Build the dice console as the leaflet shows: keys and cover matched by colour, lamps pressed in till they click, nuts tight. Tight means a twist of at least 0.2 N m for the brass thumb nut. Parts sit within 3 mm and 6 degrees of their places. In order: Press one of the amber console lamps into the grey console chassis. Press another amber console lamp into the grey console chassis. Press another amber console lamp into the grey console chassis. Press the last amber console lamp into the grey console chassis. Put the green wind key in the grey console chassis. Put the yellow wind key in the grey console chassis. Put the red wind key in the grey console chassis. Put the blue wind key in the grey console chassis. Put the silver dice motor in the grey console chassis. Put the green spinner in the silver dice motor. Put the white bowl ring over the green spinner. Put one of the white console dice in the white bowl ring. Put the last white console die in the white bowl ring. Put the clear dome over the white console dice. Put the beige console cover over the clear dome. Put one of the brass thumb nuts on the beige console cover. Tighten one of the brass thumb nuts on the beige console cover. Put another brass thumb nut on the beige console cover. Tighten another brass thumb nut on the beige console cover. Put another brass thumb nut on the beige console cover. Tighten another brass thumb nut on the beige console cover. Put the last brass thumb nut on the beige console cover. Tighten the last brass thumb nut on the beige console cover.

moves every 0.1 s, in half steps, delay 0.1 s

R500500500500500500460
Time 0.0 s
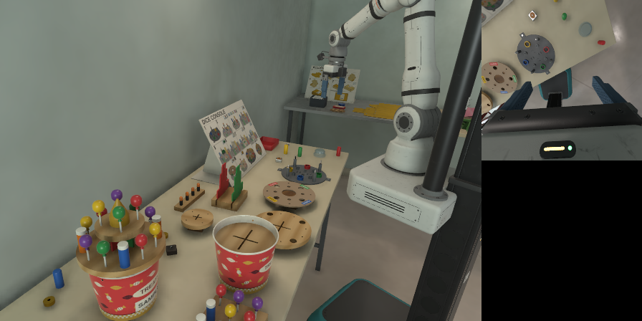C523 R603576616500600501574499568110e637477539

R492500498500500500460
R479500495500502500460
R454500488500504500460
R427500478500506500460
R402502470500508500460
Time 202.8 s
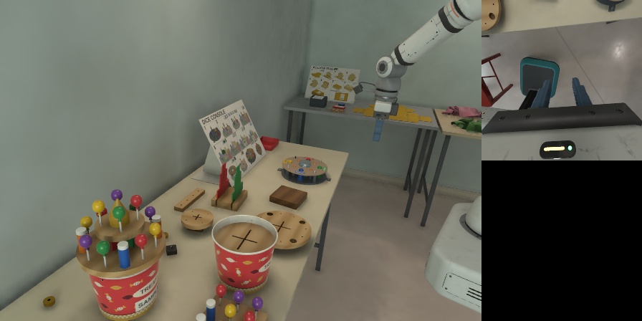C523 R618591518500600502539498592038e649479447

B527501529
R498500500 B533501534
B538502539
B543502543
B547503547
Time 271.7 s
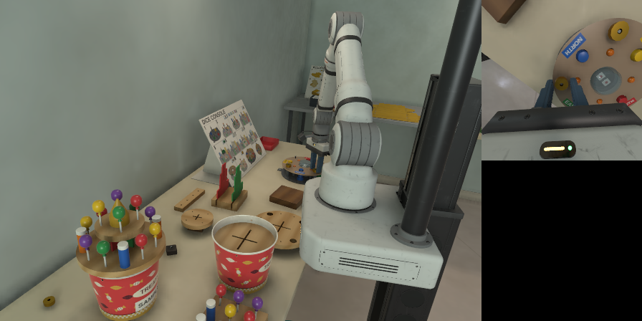C523 R586647574500600501446500584030e583507528

R500498500500432500500
R500500500500474500500
hold
R500500500502508500500
R500500500502548500500
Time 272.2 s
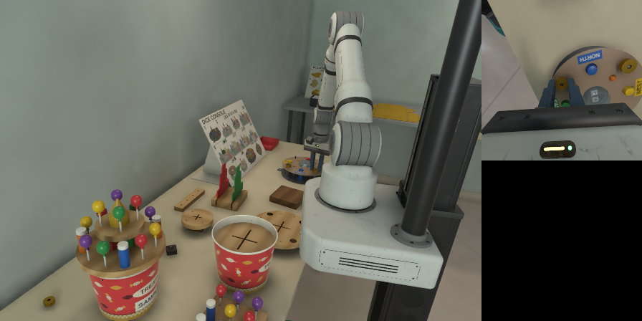C523 R586647574500600501417500556023e583507528

R500500500500590500500
R500500500500610500500
R500500500500614500500
R500500500500616500500
R500500500500616500500
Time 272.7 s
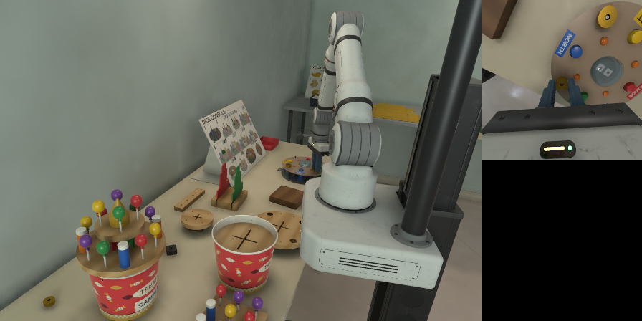C523 R586647574501600501487499599022e582507528

R500500500500616500500
R500500500500616500500
R500500500500616500500
R500500500500616500500
R500502500502616500500
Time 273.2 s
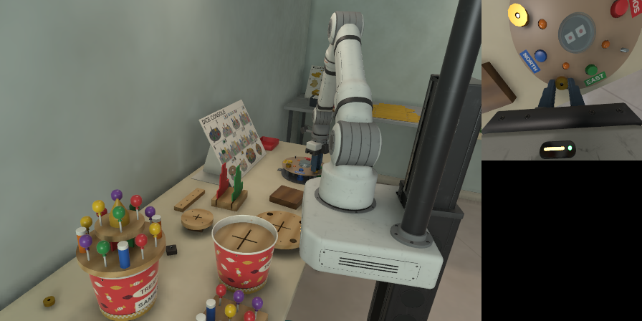C523 R586647574501600500580499560022e582507528

R500502500502616500500
R500502500500616500500
R500502500500616500500
R500502500500616500500
R500502500500616500500
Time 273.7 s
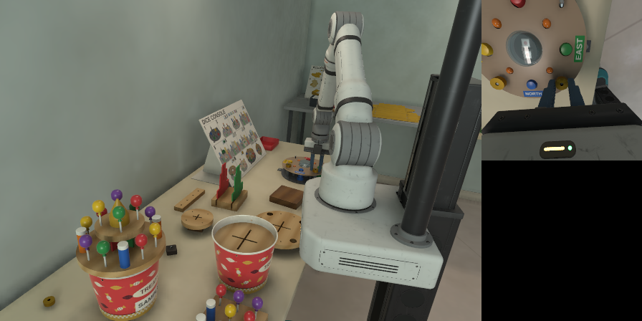C523 R586647574501600500591499460022e582507528

R500502500500616500500
R500502500500616500500
R500502500502616500500
R500502500502618500500
R500502500502618500500
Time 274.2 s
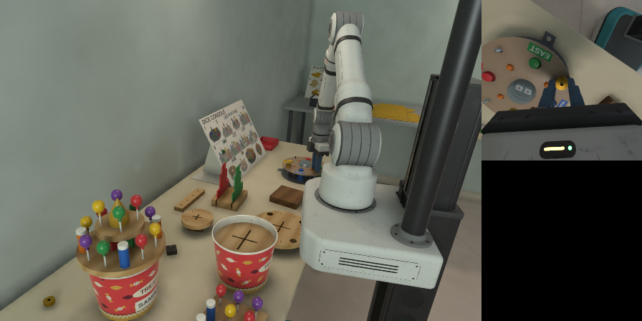C523 R586647574500600500510500400023e582507528

R500502500500616500500
R500502500500616500500
R500502500500616500500
R500502500502616500500
R500502500502608500500
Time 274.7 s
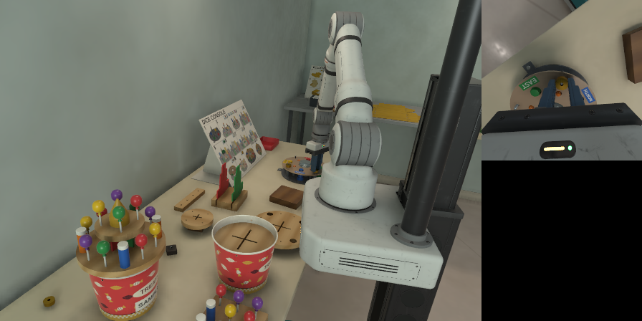C523 R586647574500600500418500443022e583507528

R500502500500570500500
hold
R500502500500504500500
hold
R500502500500500500510
R500502500500498500508
